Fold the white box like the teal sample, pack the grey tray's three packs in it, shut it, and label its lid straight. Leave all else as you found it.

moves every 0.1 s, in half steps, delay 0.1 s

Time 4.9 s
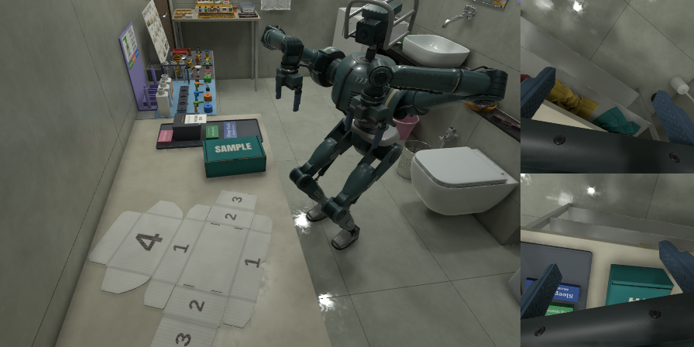C540 R530632511499600500551501414110e517589584 L588630451501600500551500414110e662580441

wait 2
L502500496
L503500493499496502500
L506498487498494504500e514504502
L510498482498494504500e520504504
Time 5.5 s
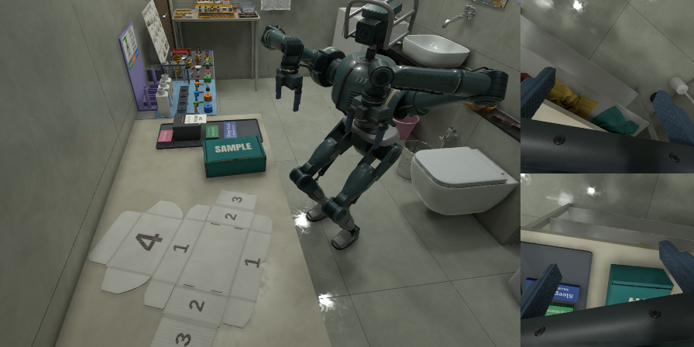C540 R530632511499600500551501414110e517589584 L589630449499600499553500415110e664581441

L512498477499492506500e523508503
L514498473499488506500e527510503
L517498470499488508500e530514502
L518500469499486508500e533518504
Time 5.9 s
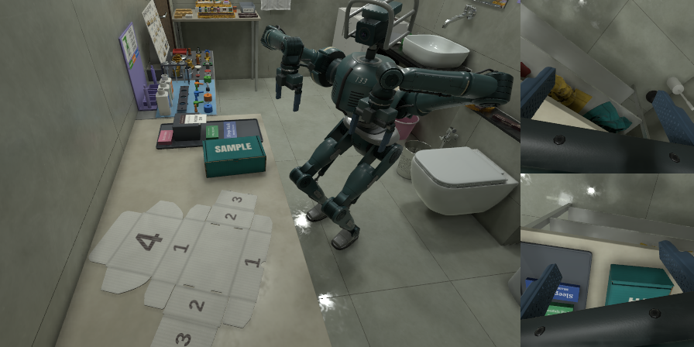C540 R530632511499600500551500414110e517589584 L592630444494600499559502419110e670583442

L519502467498486510500e535520504
L520504463498486510500e536526503
L522506464500484511500e537530501
L522510464502484512500e537534501
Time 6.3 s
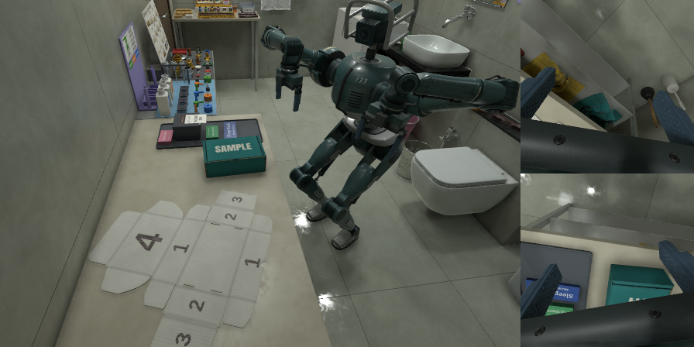C540 R530632511499600500551500414110e517589584 L596631436487599497567507426110e677589442

L519514467502486512500e535538500
L516518468503488512500e531542498
L513520471503488512500e528546497
L507522473503490512500
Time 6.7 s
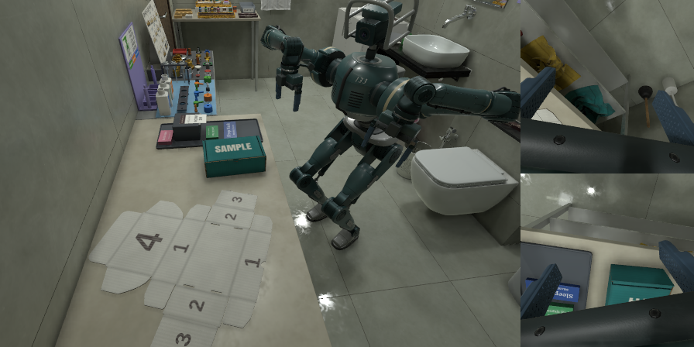C540 R530632511499600500551500414110e517589584 L600635428476597498573516434110e684598442

L501526477503492512500e517552492
L495528481503492512500e511554490
L487530485503494512500e503550488
L478528490503498512500e496552485
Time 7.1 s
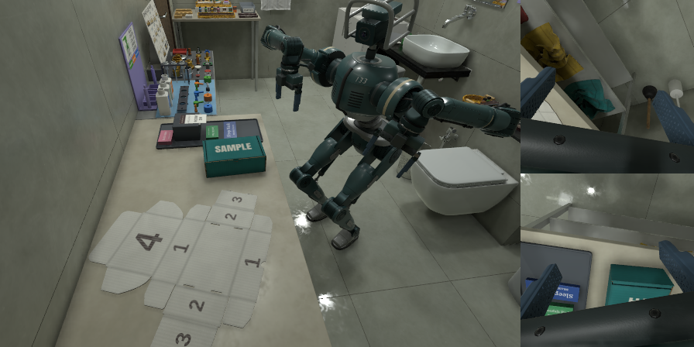C540 R530632511499600500551500414110e517589584 L598641425467594499574526438110e687609440

L472526494502502510500e488550482
L466524498500504509500e478542480
L460522502499504508500e476538479
L456518507499506508500e471532476
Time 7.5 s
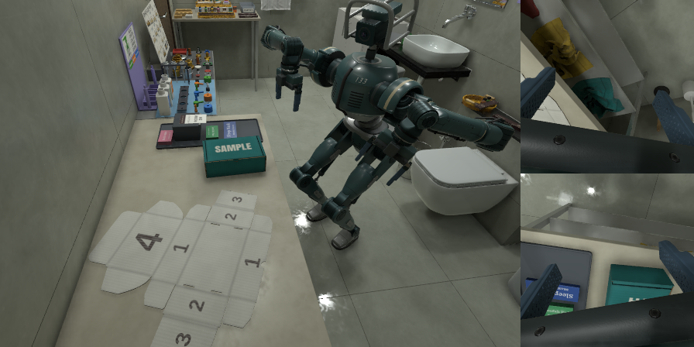C540 R530632511499600500551501414110e517589584 L590646424461592501571531436110e683619436

L452514510497508507500
L450510511493510506500
Re501500498 L448506514491510505500e459514480
L448500514489510504500e460502482
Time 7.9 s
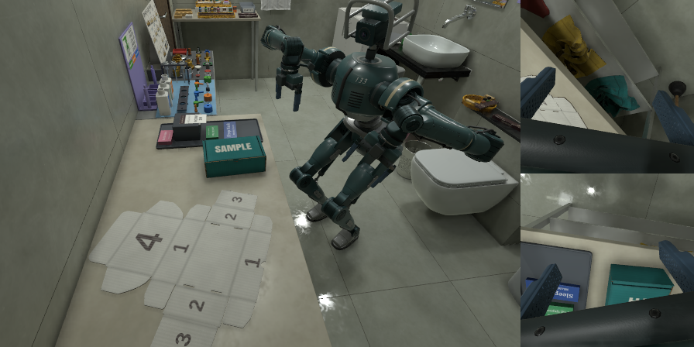C540 R530632511499600500551501414110e517589584 L581648426458591500566531431110e675624431

Re500498500 L445494515488512503500e455492483
L450494515486512503500e456490485
Re502500501 L458492512486510503500e464486489
L459490513484510502500e465480491
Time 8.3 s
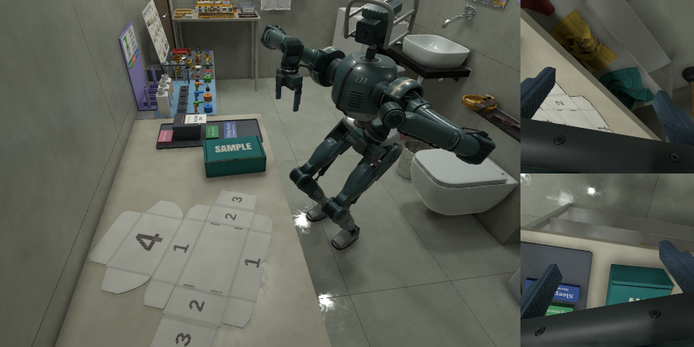C540 R530632511499600500551501414110e517589584 L571646430456589495559525423110e666622428

L463486510482508501500e466478492
L468486508483506499500e470476494
L472486505485506500500e476474496
L475484502485506500500e479474498
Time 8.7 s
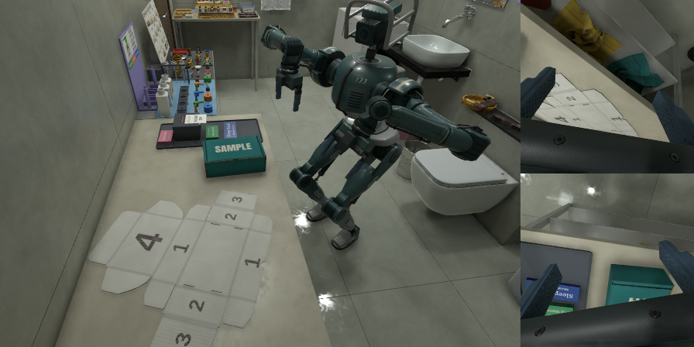C540 R530632511499600500551501414110e517589584 L564644431455588486554515417110e659617426

L480484502485504500500e481476498
L484486502485504500500e485478500
L485488500487504501500e484478502
L487488499489502500500e488480502
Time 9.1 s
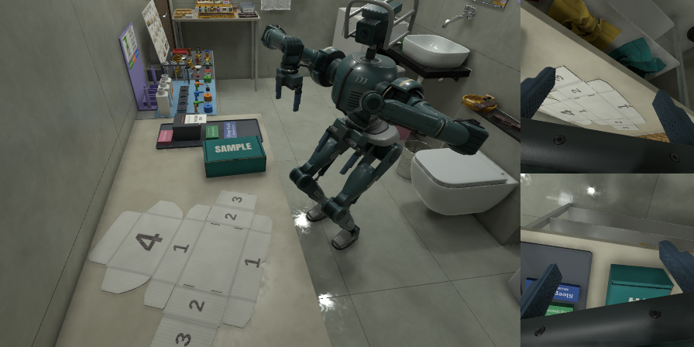C540 R530632511499600500551501414110e517589584 L559640431454586477552505414110e655612426

L492488499491500500500e490482502
L494492498492502499500e495484502
L496494498494502499500
hold
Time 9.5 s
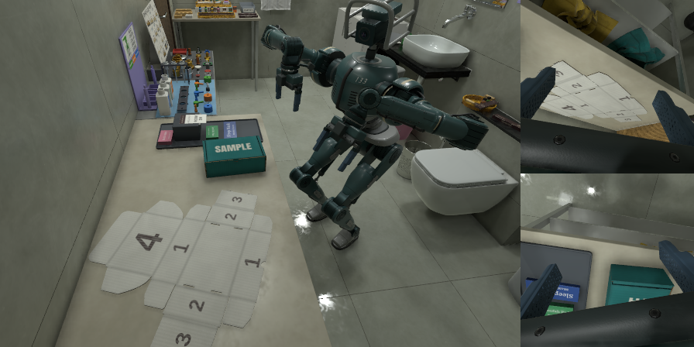C540 R530632511499600500551501414110e517589584 L558639431455585473551500414110e654608427

hold
hold
R490502509498500504460 L500500500500500500460
R474506519494500508460 L500500500500500500460
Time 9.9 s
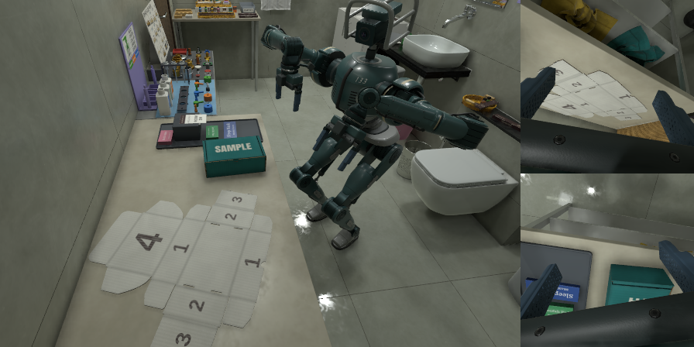C540 R529632512498600499551501414102e517589585 L558638431454585473551500414101e654608427

R454508537488500517460 L499500502500500500460
R439512550486500522460 L499500502500500500460
R428514556484500526460 L500500500500500500460
R422514560484500528460 L500500500500500500460
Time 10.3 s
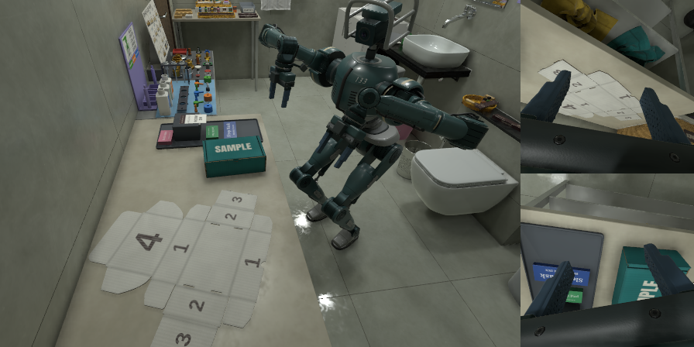C540 R515635523481597489551500414066e514591600 L558638431454585473551500414065e654608427

R420514563483500530460 L500500500500500500460
R422514564483500530460 L500500500500500500460
R426512560484500528460 L500500500500500500460
R434510552487500525460e513528580 L500500500500500500460
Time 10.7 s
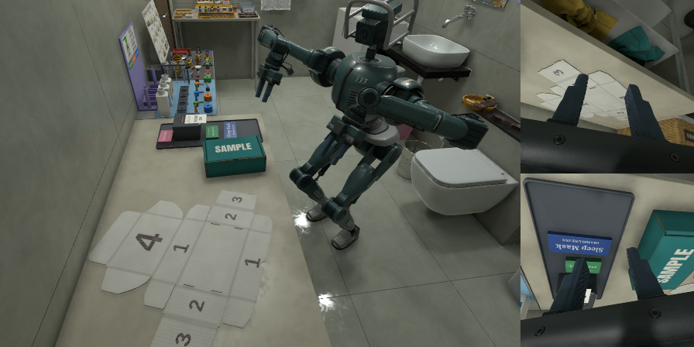C540 R499637536461589477551500414030e514598621 L558639431454585473551500414029e654609427

R450508539490500518465e513520560 L500500500500500500466
R467504527493500512500
R484502513
hold
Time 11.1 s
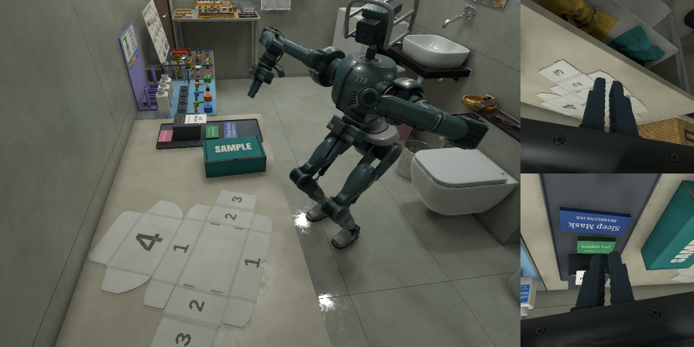C540 R493638541455585473551500414000e516602630 L558638431454585473551500414000e654608427

R500500500
hold
hold
B500501500
B501503499
